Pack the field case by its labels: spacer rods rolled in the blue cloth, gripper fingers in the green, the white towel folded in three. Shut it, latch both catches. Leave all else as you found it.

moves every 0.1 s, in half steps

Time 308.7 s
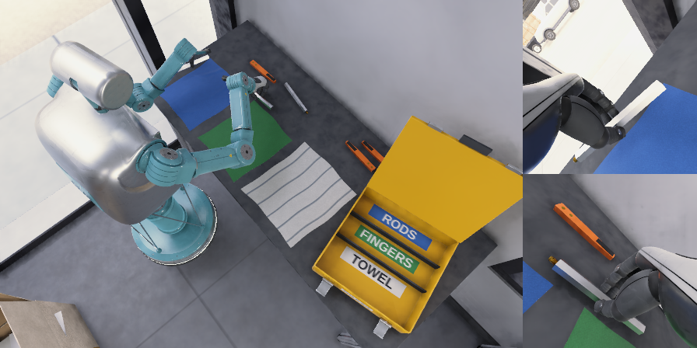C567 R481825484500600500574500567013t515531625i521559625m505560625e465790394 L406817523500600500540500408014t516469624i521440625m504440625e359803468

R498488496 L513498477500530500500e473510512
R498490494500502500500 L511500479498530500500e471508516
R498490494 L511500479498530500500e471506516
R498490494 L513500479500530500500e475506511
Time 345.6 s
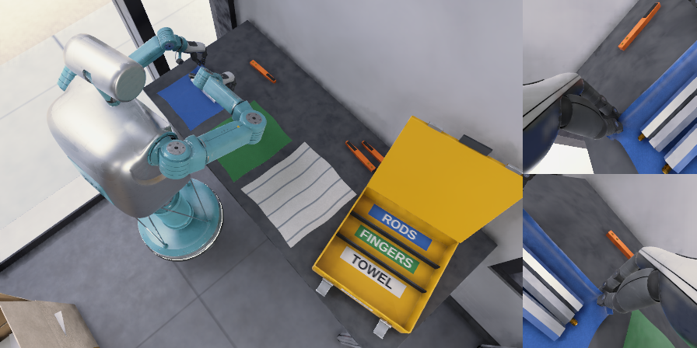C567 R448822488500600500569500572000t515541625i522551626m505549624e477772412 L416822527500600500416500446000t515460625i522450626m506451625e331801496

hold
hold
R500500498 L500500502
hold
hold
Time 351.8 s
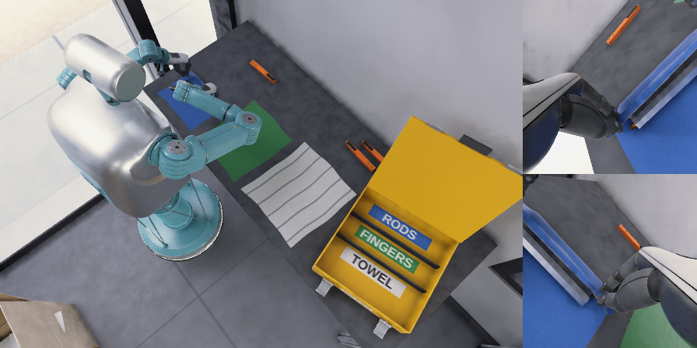C567 R429822474500600500569500572000t515541625i522551626m505549624e473777414 L399822512500600501416500446000t515460625i522450626m506451626e313803489

R485510487 L485510487
R487510489e496504504 L487510489
R488508491e496502504 L488510491
R492506494e496502502 L492506494
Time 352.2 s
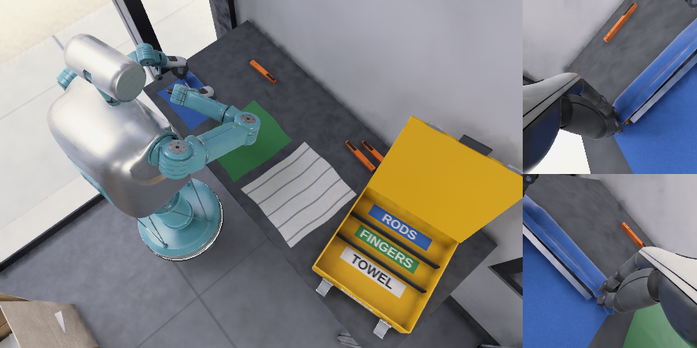C567 R427824471500600500569500572000t515541625i522551626m505549624e472778414 L396824510500600501416500446000t515460625i522450626m506451626e310804487

R494506496 L494504494
R496504498
hold
hold
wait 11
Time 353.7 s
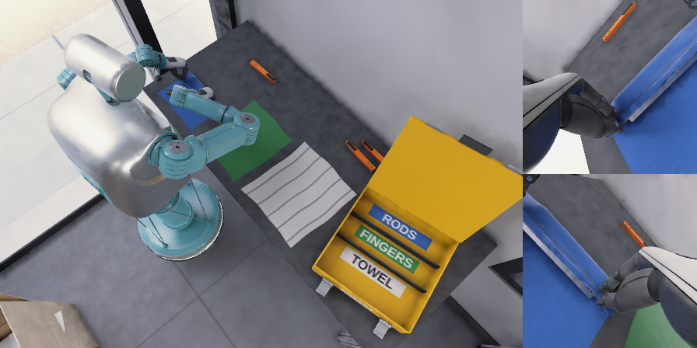C567 R426824471500600500569500572000t515541625i522551626m505549624e471779414 L396824509500600501416500446000t515460625i522450626m506451626e309804486

R498500498t504531485 L496500500t504468485
R496500496t502520491i498488495m499499498 L496500498t502479491i498512495m499502497
R496500496t501498498i499506499m499512500 L496500496t501501497i499493499m498489499
R496500496t500482500i500519500m499517501 L496500496t500517500i500482501m499476502
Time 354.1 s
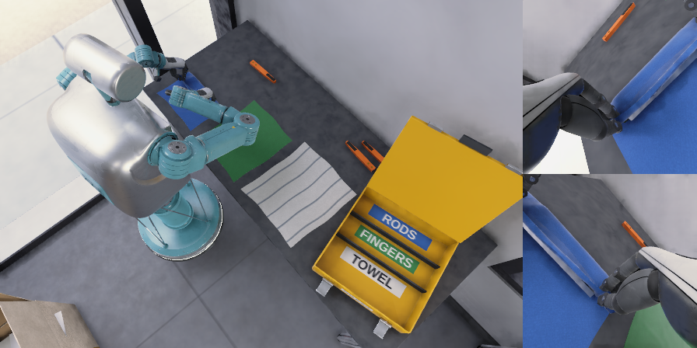C567 R426824470500600500569500572000t515541624i522554626m504555624e471779414 L395824509500600501416500446000t514460624i521447626m504445624e308804486

R496498496500502500500t500478500i499520499m500522501 L494500496498500500500t501521500i500478499m500480501
R496498498i499517500 Lm500486500
R496500498t500492500i499507500 L496500498t500508500i500493499m500496499
R496500496t500499500m500502500 L496500498t500501500
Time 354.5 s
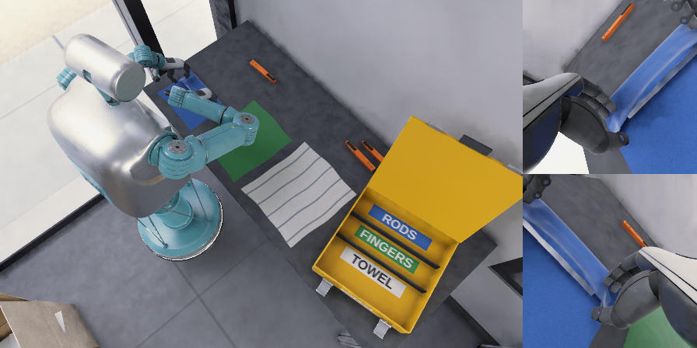C567 R425824470500600500570500572037t515521624i521573626m504573625e471779415 L394824508500600500416500446037t515479624i521427625m504427625e307804486

R496500496i500499500 L494500496
R496500496i500499500
R494500496 L496500498
L496500496
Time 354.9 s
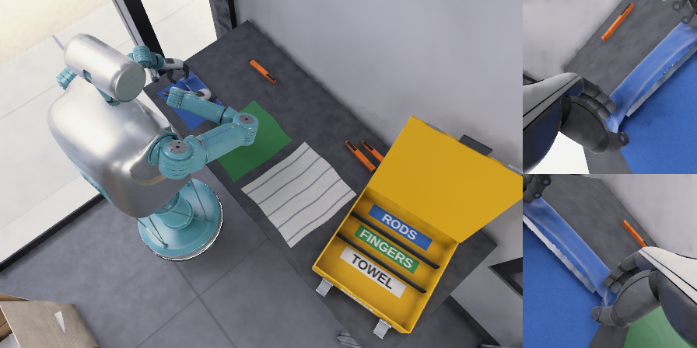C567 R424824469500600500570500572036t515521624i521572626m504573625e470780415 L393824507500600500416500446036t515479625i521427625m504427625e306804485

R496500498 L494500496500502500500
R496500496 L496500498
L498500498
hold
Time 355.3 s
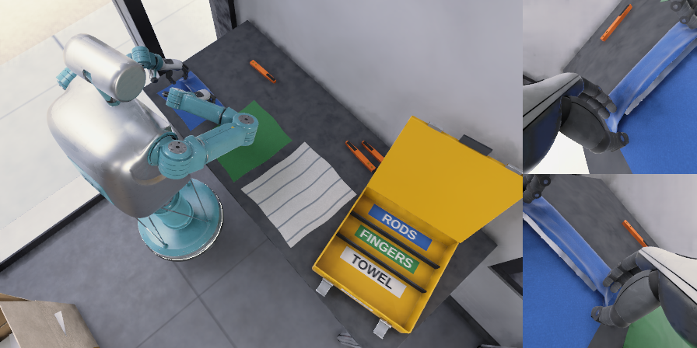C567 R423824468500600500570500572036t515521624i521572626m504573625e470780415 L392824507500600500415500447036t515479625i521427625m504427625e305803485

hold
hold
R500494500 L500494500
R498488500 L500488500
R498484502 L500482502
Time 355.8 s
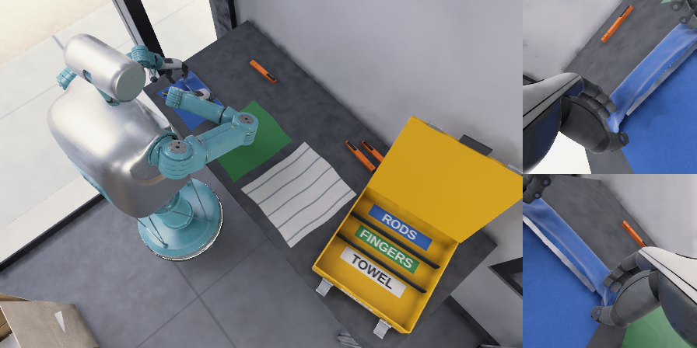C567 R423823468500600500570500572036t515521624i521572626m504573625e470780415 L392823507500600500415500447036t515479625i521427625m504427625e305803485

R500480502 L500480500500498500500
R500480500 L500480500
R500482500 L502482500
R500486500e504482508 L500486500
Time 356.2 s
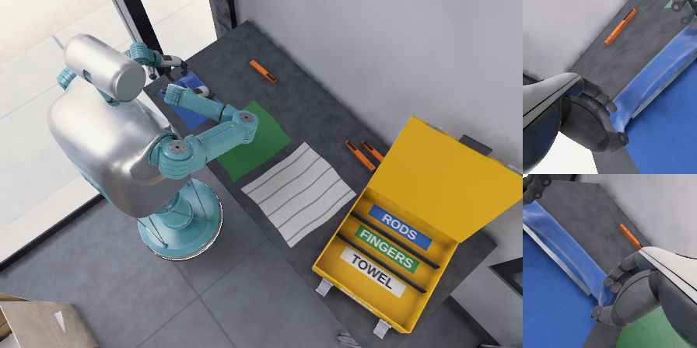C567 R423819468500600500570500572036t515521624i521572626m504573625e470778416 L392819507500600500416500446036t515479625i521427625m504427625e307803487

R500490500498500500500e505478510 L500490500
hold
hold
hold
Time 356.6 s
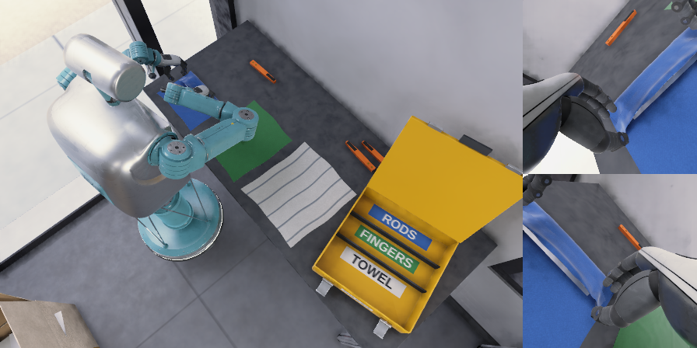C567 R423818468500600500570500572036t515521624i521572626m504573625e471776417 L392818507500600500416500446036t515479625i521427625m504427625e307802488

B496501500
B484503501
B469506501
L496496496 B457509501
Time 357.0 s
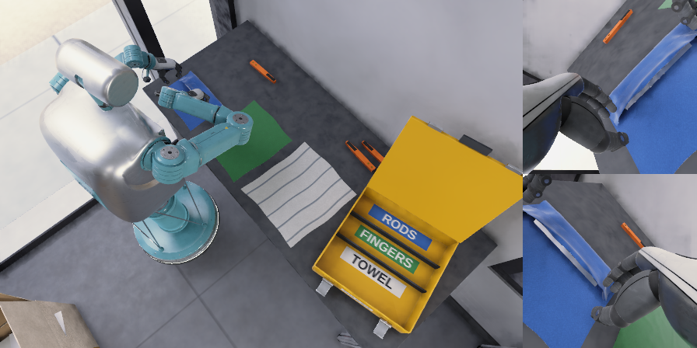C567 R416818463500600499569501572036t515521624i521572626m504573625e465776413 L385818501500600500416500446036t515479625i521427625m504427625e302802483

B450511502
B450511502
B457509502
B470506501
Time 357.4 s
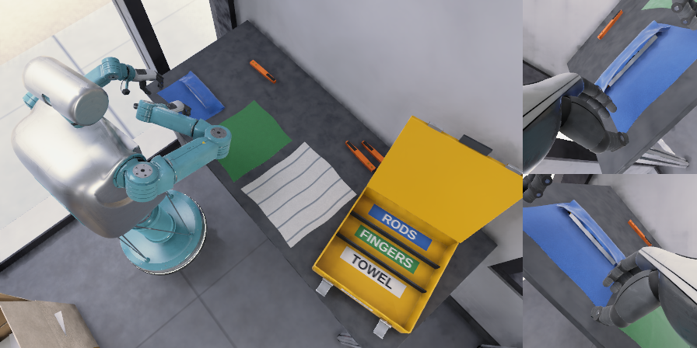C567 R398817449500600500569500572036t515521624i521572626m504573625e448776400 L367817488500600500416500446036t515479625i521427625m504427625e284802470

B486503500
hold
hold
hold
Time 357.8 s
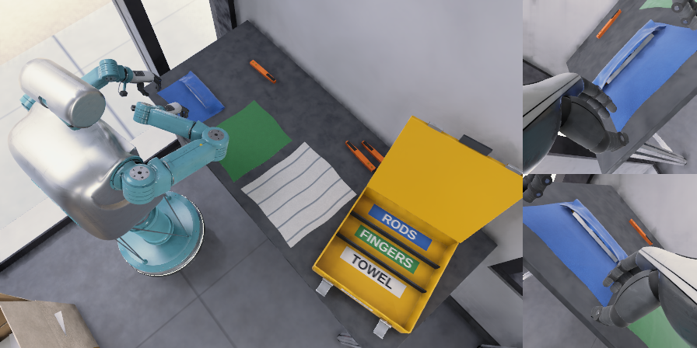C567 R397818449500600499569500572036t515521624i521572626m504573625e445776398 L366818487500600500416500446036t515479625i521427625m504427625e281802467

hold
hold
hold
R507500512502502504500 L514500505496498500500
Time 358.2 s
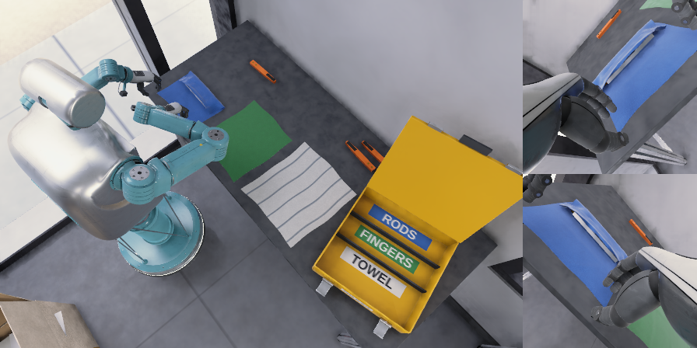C567 R397818449500600500569500572036t515521624i521572626m504573625e445776398 L366818487500600500416500446036t515479625i521428625m504427625e281802468

R516498527504502508500 L527498510490498499500
R526498542505504514500 L545498517484496499500
R531498554505506518500 L557498521482496497500
R535500558507506520500 L563498524480494497500
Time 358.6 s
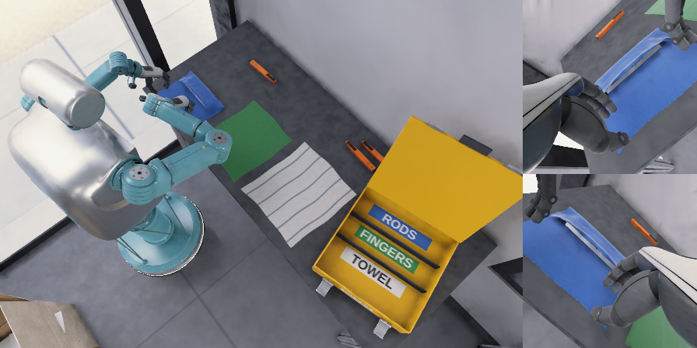C567 R402817459489599503571506570036t515521624i521572626m504573625e448775395 L377817490501599488418494444036t515479625i521428625m504427625e292803471

R535498558509506521500e515494487 L563498524480494497500
R535498558507506520500 L563498522480494497500
R535498558507506520500 L561498522480494497500
R535502556507506520500 L559500523480494497500
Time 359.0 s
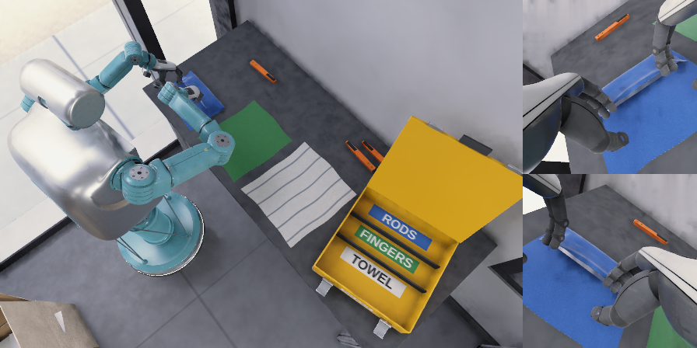C567 R409817472474596508573514567036t515521624i521572626m504573625e450775394 L390817495504596472420486441036t515479625i521428625m504427625e307802474

R535504552507506516500 L557504525482496497500
R531512544505504512500 L549512525488496497500
R528518534504504508500 L539518520494498498500
R523516523504502504500 L527516516498498498500
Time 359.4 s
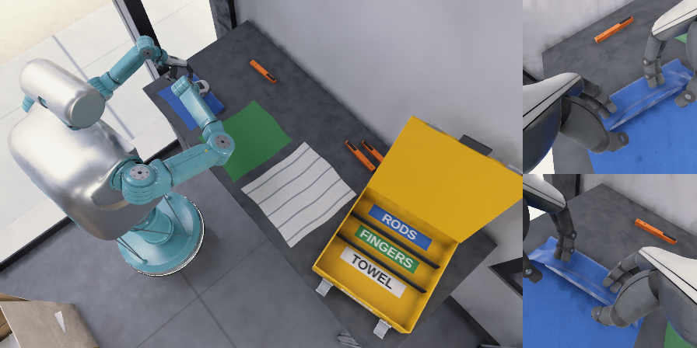C567 R415819480466593512574518565036t515521624i521572626m504573625e449776394 L400819499505593464421482441036t515479625i521428625m504427625e317799475

R515514515 L517514513
R508508508e502496502
L502502502500500500500
L500500500
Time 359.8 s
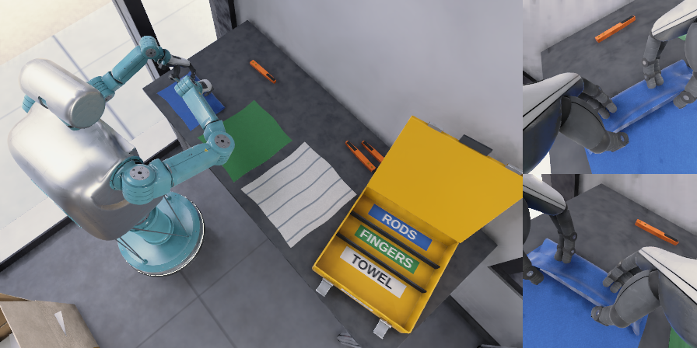C567 R417821482466593513573518565036t515521624i521572626m504573625e449776394 L402821500506593464421482441036t515479625i521428625m504427625e319799475

hold
hold
R498502500 L500502500
R498504500
R500504500 L500504500
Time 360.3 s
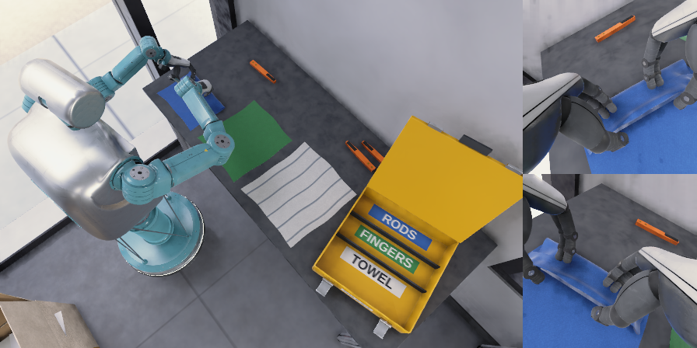C567 R417821482466593513574518565036t515521624i521572626m504573625e449776394 L402821500506593464421482441036t515479625i521428625m504427625e319799475

R500504500 L500504500
R500504500 L500504500
R500504500 L500504500
R500504500 L500504500
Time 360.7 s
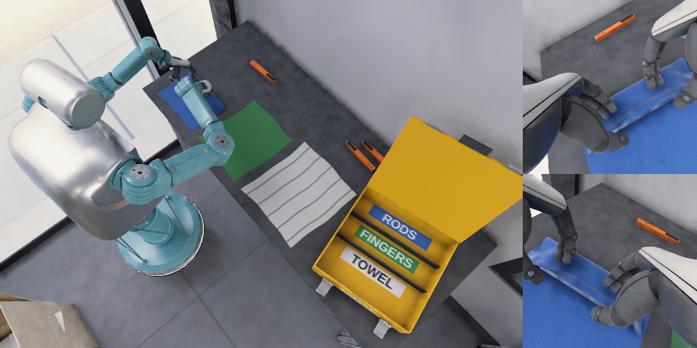C567 R417822482466593513574518565036t515521624i521572626m504573625e449776394 L402822500506593464421482441036t515479625i521428625m504427625e319799475

R500504500 L500504500
R500504500 L500504500
L500504500
R500504500 L500504500
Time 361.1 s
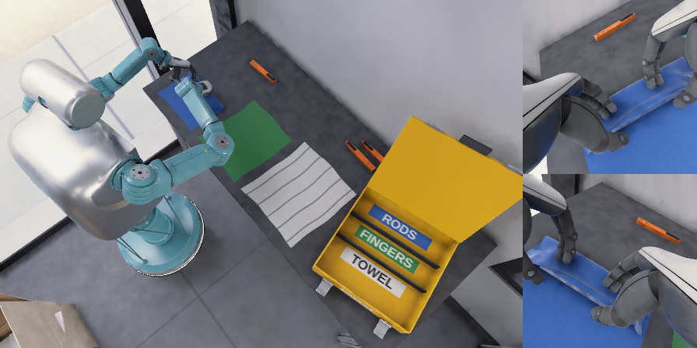C567 R417823482466593513574518565036t515521624i521572626m504573625e449776394 L402823500506593464421482441036t515479625i521428625m504427625e319799475

R500504500 L500504500
R500504500 L500504500
R500504500500502500500 L500504500
L500504500
